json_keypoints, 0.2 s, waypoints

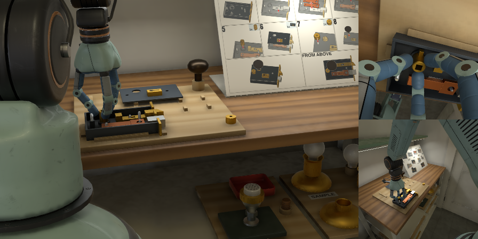R 449 43 49, -1 -1 -100, 5 -100 1, 19, tips 0 -17 147, 15 9 146, -15 8 146. Base. Camera -511 -247 424, 92 12 -38, 12 -99 -3
{"arm": {"points": [449.6, 43.7, 168.6, 447.7, 61.9, 48.5, 449.7, 23.3, 48.8], "thumb": [0.0, -16.9, 146.5], "index": [15.5, 8.6, 146.4], "middle": [-15.3, 8.3, 146.3]}, "base": [0.0, 0.0, 0.000]}

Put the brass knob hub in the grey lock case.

{"arm": {"points": [459.1, 39.9, 194.6, 455.1, 57.9, 74.4, 462.0, 19.7, 74.7], "thumb": [0.0, -17.4, 146.5], "index": [15.2, 8.6, 146.3], "middle": [-15.3, 9.3, 146.3]}, "base": [-0.1, 0.0, 0.000]}
